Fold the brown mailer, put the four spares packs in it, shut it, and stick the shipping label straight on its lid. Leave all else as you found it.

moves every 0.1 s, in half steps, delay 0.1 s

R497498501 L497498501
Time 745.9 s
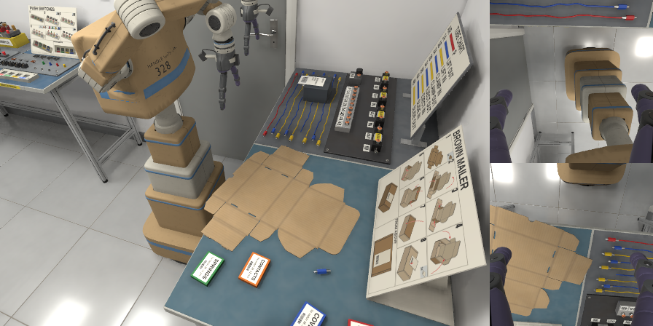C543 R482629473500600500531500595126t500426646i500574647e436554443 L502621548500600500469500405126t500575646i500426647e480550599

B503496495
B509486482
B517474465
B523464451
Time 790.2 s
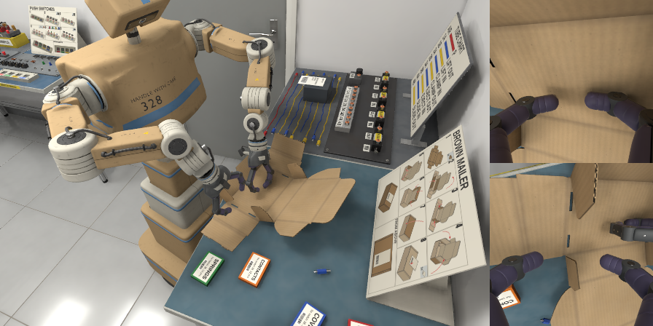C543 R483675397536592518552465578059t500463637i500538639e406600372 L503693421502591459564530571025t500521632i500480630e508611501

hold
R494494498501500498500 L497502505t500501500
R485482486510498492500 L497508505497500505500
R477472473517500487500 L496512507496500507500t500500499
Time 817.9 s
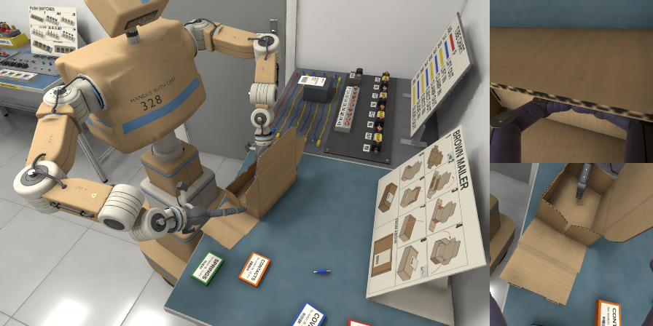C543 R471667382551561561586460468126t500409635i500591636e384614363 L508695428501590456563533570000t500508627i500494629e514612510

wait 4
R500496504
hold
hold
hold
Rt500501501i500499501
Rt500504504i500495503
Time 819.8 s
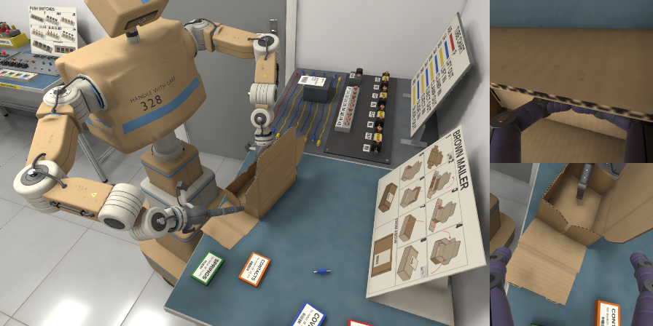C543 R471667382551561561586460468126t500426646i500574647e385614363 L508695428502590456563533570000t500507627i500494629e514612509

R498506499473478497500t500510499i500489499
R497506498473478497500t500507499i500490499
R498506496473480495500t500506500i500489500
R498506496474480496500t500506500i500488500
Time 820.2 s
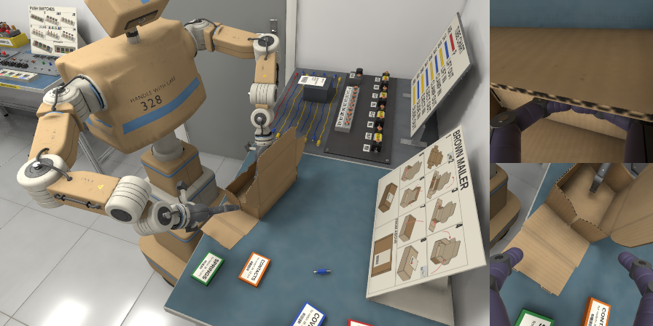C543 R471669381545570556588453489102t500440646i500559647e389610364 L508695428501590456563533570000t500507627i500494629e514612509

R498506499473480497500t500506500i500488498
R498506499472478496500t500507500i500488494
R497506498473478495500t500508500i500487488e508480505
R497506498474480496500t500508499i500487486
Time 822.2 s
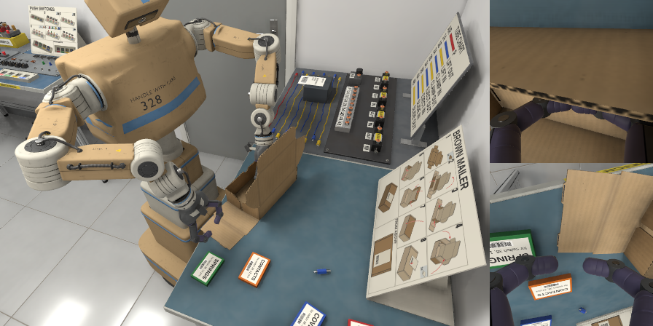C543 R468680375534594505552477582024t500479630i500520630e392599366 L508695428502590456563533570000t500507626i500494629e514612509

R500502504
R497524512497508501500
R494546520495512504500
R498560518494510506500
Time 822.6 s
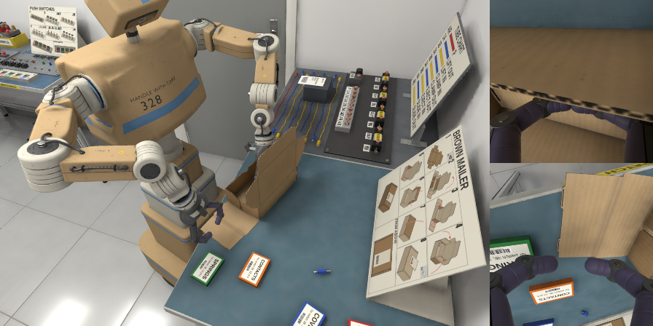C543 R467683376534594502555478580026t500479631i500521631e393600366 L508695428502590456563533570000t500507626i500494629e514612509

R504558512492506505500
R505542508
R502522508497500501500
R503510507499500502500
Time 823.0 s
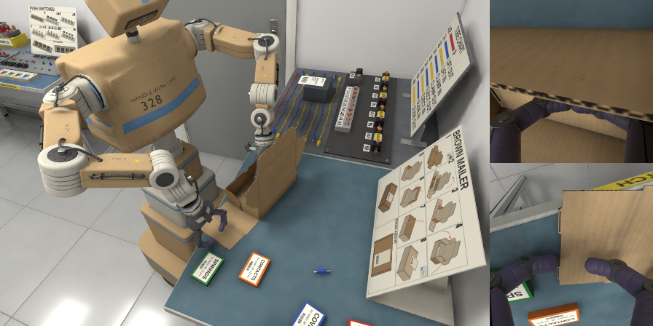C543 R468695378531595498559483579026t500479631i500521631e398606367 L508695428502590456563533570000t500507626i500494629e514612509

R505504508
R505500510
R506498513
R506498513
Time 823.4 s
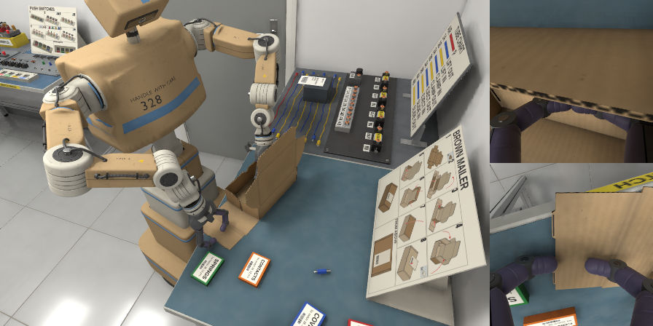C543 R469696379530595497559483579027t500478630i500521631e400607368 L508695428502590456563533570000t500507626i500494629e514612509

R507498511t500502499
R507496511
R505490510t500504499
R505478510506498494500t500506498
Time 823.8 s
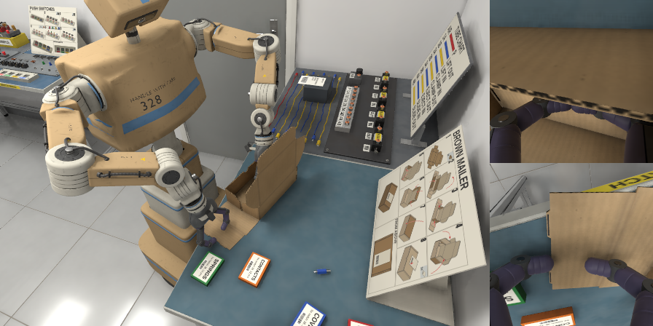C543 R470695380530595497559484579030t500474631i500521631e401607369 L508695428502590456563533570000t500507626i500494629e514612510

R507464511511496490500t500508497
R515452521510496492500e490478496
R526444533t500510496e515470507
R541450552t500511496e536476518
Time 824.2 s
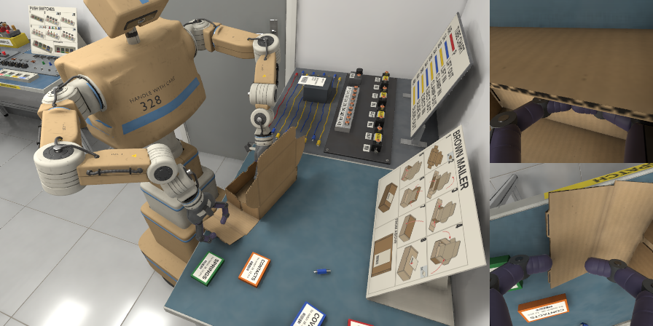C543 R471688382534594502557478579032t500473632i500521631e398604367 L508695428502590456563533570000t500508627i500494629e514612510

R543464556502498497500t500512496e538486519
R506490516508496495500t500510498e490500496 Lt500501502
R464510460513496491500t500504501
R450536445516496486500t500501501 Lt500503503
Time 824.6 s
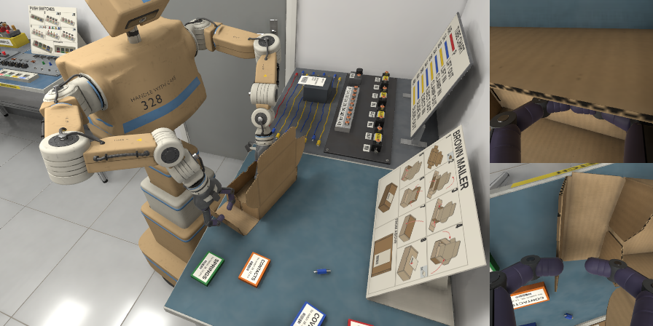C543 R474682386536593505555474579019t500485626i500521631e401600369 L508695428501590456563533570000t500506626i500494630e514612509

R461554454513496487500t500496503
R480554480507498493500t500494503
R499536502t500494502
R517514522502500497500
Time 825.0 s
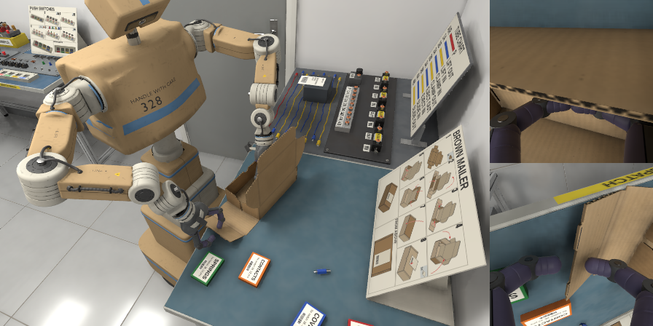C543 R468692379542590513552464578023t500481630i500521631e388609364 L508695428501590456563533570000t500507626i500494630e514613510

R525498532505498496500
R520470529514496490500
R513446520522492481500
R517430525526490478500
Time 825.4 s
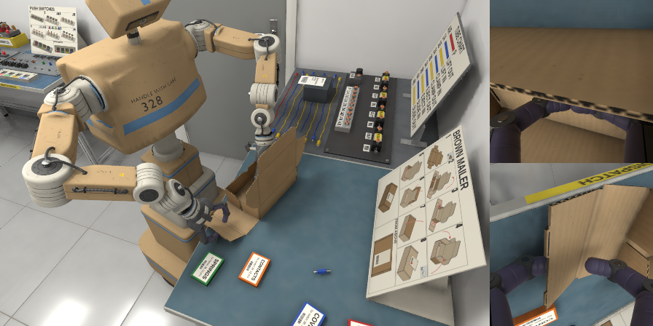C543 R472689384547586521548456576026t500479630i500521631e389611364 L508695428501590456563533570000t500507626i500494630e514612510

R525424535525492480500e486488496
R537430550515496488500 Lt500502502i500502499
R547442561
R555462570
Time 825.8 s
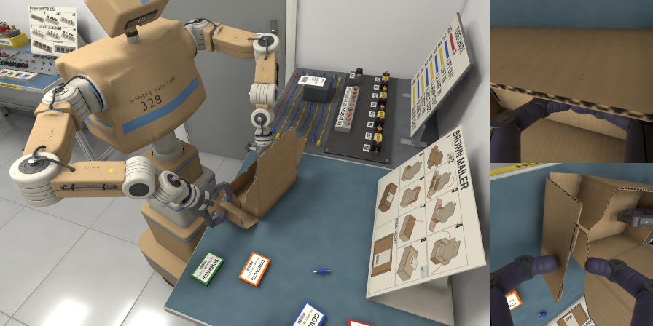C543 R479675393555576534538441571027t500478630i500521631e386608363 L508695428501590456563533570000t500507626i500494630e514612510

R558476572
R551488565t500501500
R541498555
R526504533
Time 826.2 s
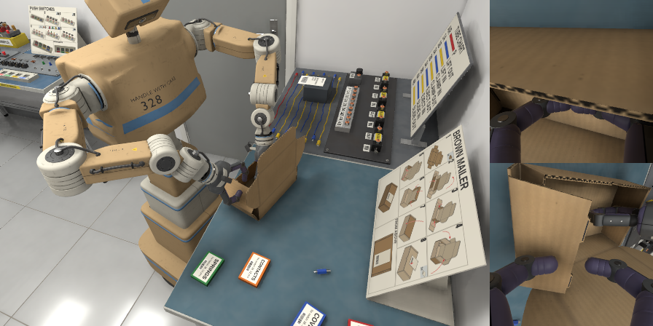C543 R491670407555576534538441571026t500479630i500521631e399606368 L508695428501590456563533570000t500507626i500494630e514612509

R509502515
R502500504
R499500502t500499501
R499500502
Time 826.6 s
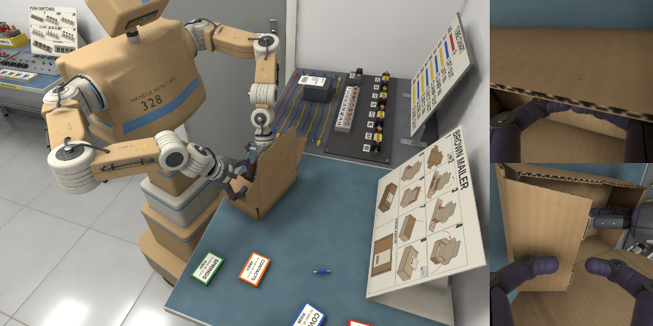C543 R493671410555576534538441571025t500480629i500521631e403607370 L508695428502590456563533570000t500507626i500494630e514612509

hold
R499502502499500502500t500498501
R500510500489504507500t500498502e521482511 L498512503
R498518496477508514500
R493518489473508516500t500497502
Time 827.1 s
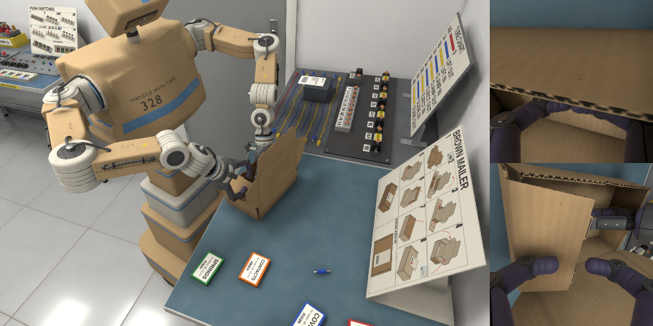C543 R493672409553579531540444573025t500480629i500521631e404605371 L508695428502590456563533570000t500507626i500494630e514612509

R486514481475506513500
R482518477491502499500
R483526478507496485500t500496502
R488530485514492478500
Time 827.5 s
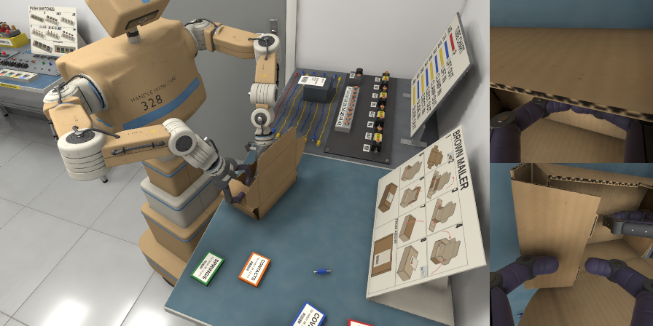C543 R490676405549586517547458578025t500479630i500521631e407602372 L508695428501590456563533570000t500507626i500494630e514612509

R499538497515492481500
R507544504499494494500
R515552510481496507500t500499503 Lt500501502
R522552514473492509500t500497506 L500512504i500502499
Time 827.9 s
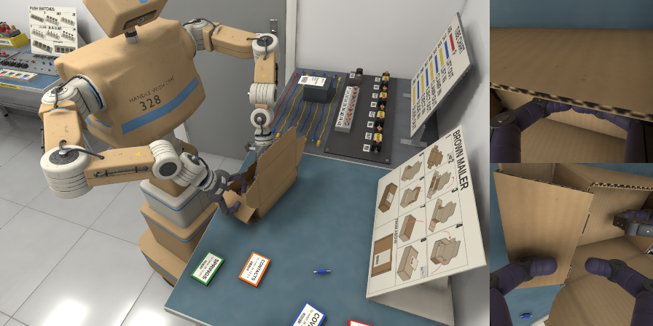C543 R488680401556580520540453578025t500479626i500521631e401608369 L508695428502590456564533570000t500508627i500494629e514612510

R504500500500500500500t500495509 L504500500500500500500
R503494502514502497500
R504504500t500494509 Lt500501502
Rt500495506
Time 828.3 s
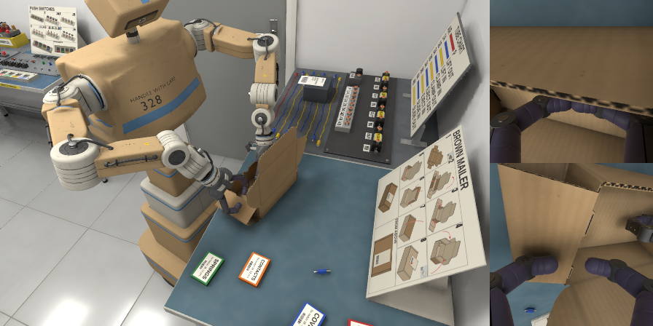C543 R489681400552585513543462582025t500479629i500521631e405606371 L509695428502590457564532570000t500508628i500494630e514612509

hold
R500506507t500494506 L497502505i500503499
R496490502513498494500 L497504505
R492468497525498487500 L498508503
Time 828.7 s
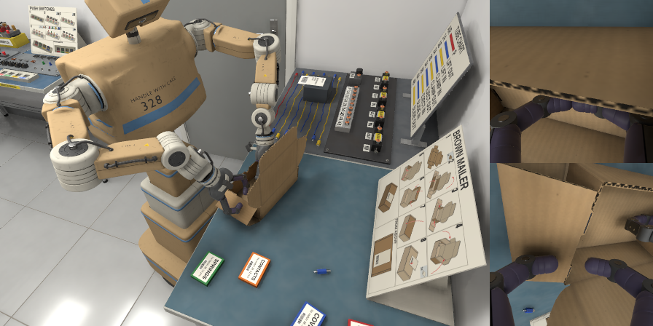C543 R489680400552584513542461582026t500479631i500521631e404606370 L509694428502590456564533570000t500508628i500494630e514612509

R477446483527496484500t500496502 Lt500500501
R463432469522494483500t500499500
R448446451520492484500t500501498
R441474436519492486500t500503496e411506479
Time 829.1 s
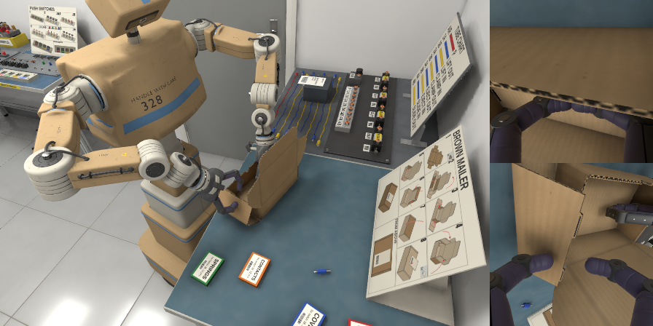C543 R486672398558577526537446576031t500473635i500521631e390606364 L509695428502590456564533570000t500508628i500494630e514612509

R456492451513494491500t500504496
R483496482t500503497
hold
hold
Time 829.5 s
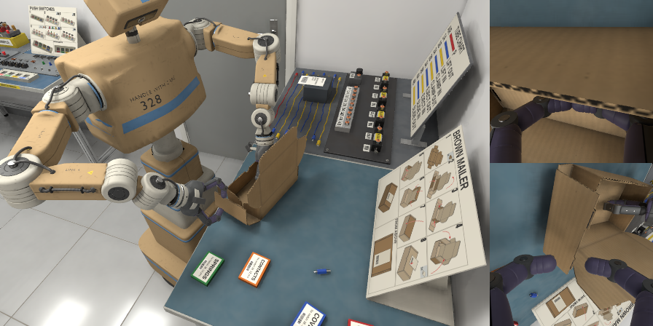C543 R476667387563569537529436571027t500477631i500521631e377607362 L509695428502590456564532570000t500508628i500495630e514612509

hold
Li500502499
R499498502
R498498499
hold
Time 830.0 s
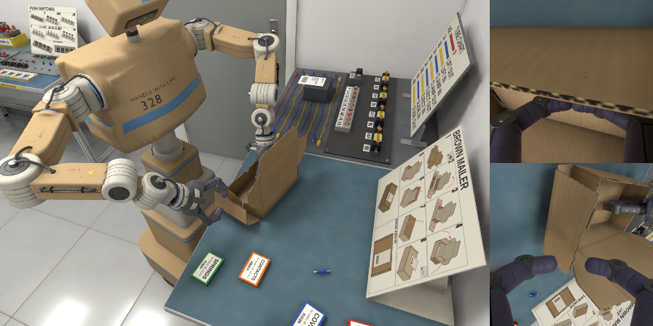C543 R476667387563569537529436571027t500478630i500521631e377607362 L509695428502590456564532570000t500508628i500494630e514612509

hold
hold
R498520499502498497500 L498508503
R499542494506496494500 L498510503
R500556500507494493500 Lt500501501
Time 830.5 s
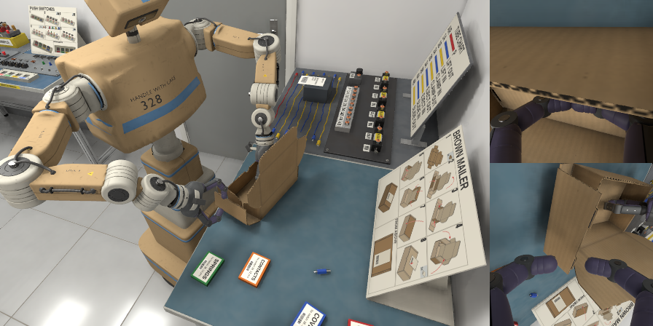C543 R476669387563568537528435571027t500478630i500521631e377608362 L509695428502590456564532570000t500508628i500494630e514612509

R505560510508494491500
R512552519511496490500
R517538525510496492500
R523512531506498494500
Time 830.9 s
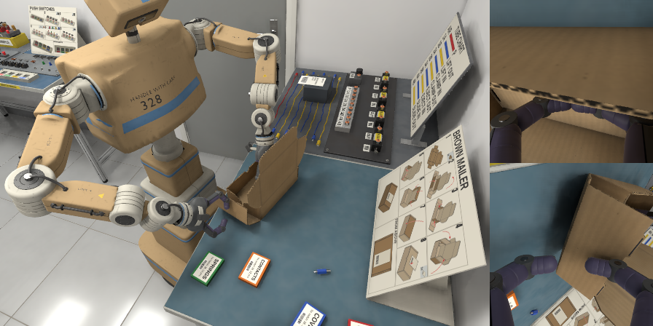C543 R477681388565561545521429567027t500478630i500521631e378617363 L509695428502590456564532570000t500507628i500494630e514612509

R526492538505498496500
R532482544
R533484545500500500500
R531490541492504505500i500501501
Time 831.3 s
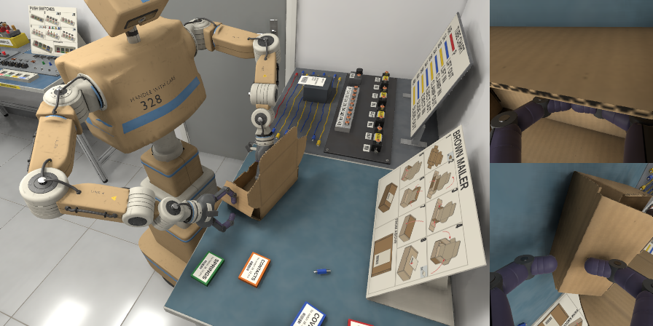C543 R483681395566557548517426564026t500478630i500521630e383620364 L509695428503590456564532570000t500508628i500494630e514612509

R527496536487506509500e541484507
R521500527485508512500
R514504519481508514500i500501502
R510510511479510518500 Li500502499
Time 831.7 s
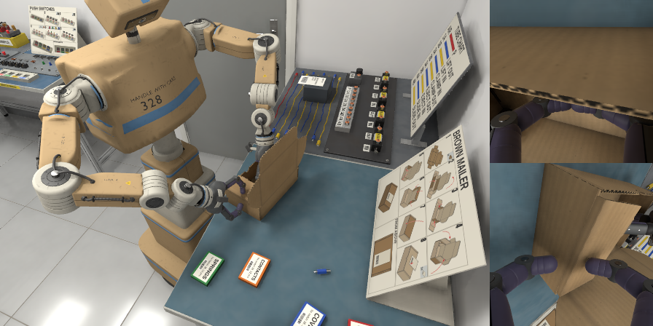C543 R488681402565563543523430568027t500478630i500521630e391617365 L509695428503590456564532570000t500507628i500494630e514612509

R507516507475510520500
R507518504469508518500
R506518502466504516500
R506518499465498514500i500498500
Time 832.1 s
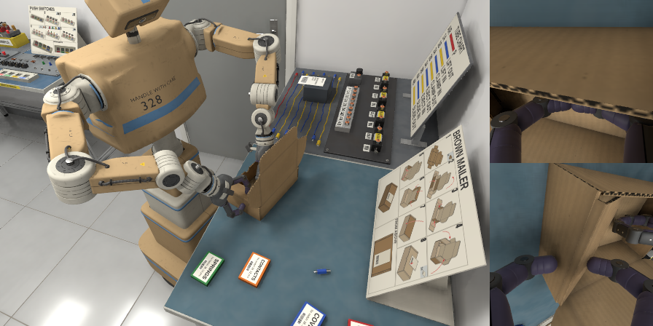C543 R491684403557578525537449578029t500478630i500523632e401613369 L509695428502590456564532570000t500507628i500494630e514612509

R507518497465492511500i500497499
R509516496464488508500 Lt500502501
R510518495464488508500
R508512495471492508500i500497499e542484531
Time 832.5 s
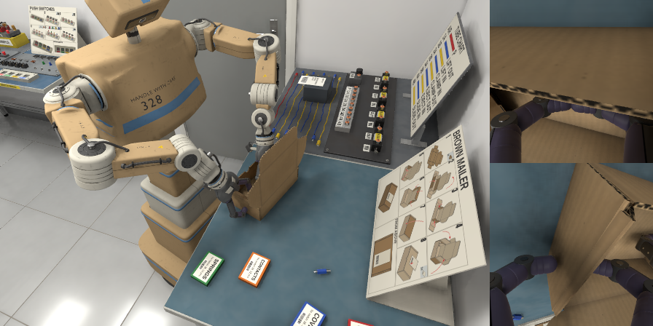C543 R492689402550587506535474590029t500478630i500523632e411609375 L509695428502590456564532570000t500507627i500494630e514612509

R504508498478494505500i500496499
R502506497481494504500
R502508497480494506500i500496499 Li500501499
R503508495474492507500
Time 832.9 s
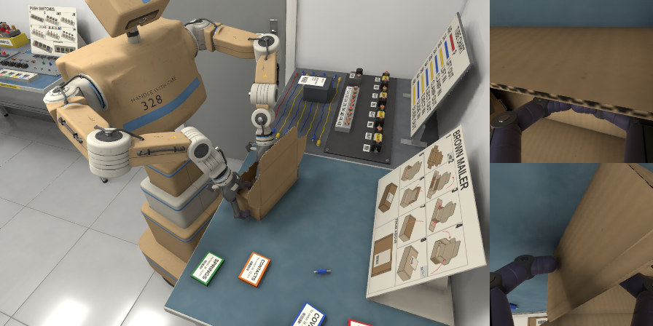C543 R494691401546588493531492595028t500478630i500522631e418607381 L509695428502590456564532570000t500507627i500494630e514612509

R504510493469490511500i500496498
R503508492465490514500 Li500502499
R502504494466490512500 Lt500502502
R500500496479494508500
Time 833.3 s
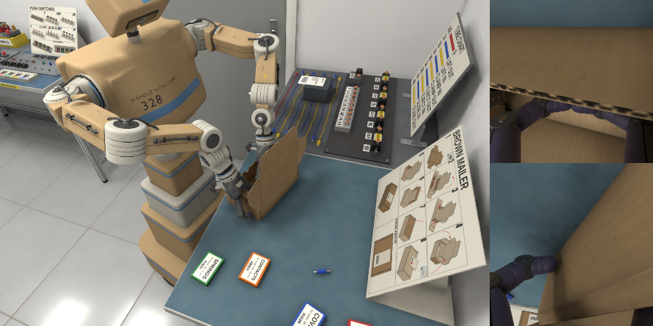C543 R495693399540589477523514596027t500478630i500522630e427606389 L509695428502590456564532570000t500507627i500494630e514612509

Ri500496500
Rt500502499i500497500
Rt500504498i500494499
R497500498498502499500t500507497i500490496
